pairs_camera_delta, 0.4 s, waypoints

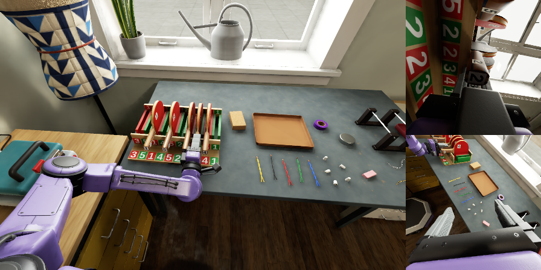R 560 60 376, -48 -5 87, 49 -84 22, 94. L -23 21 728, 10 -72 68, 0 -68 -73, 27. Camera 637, 0 -68 -73

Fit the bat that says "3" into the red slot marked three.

R: position x=+0 y=+0 z=+0 | L: position x=-15 y=-114 z=-121 rotation rx=+0.4 ry=+0.1 rz=+0.0 grip=-10
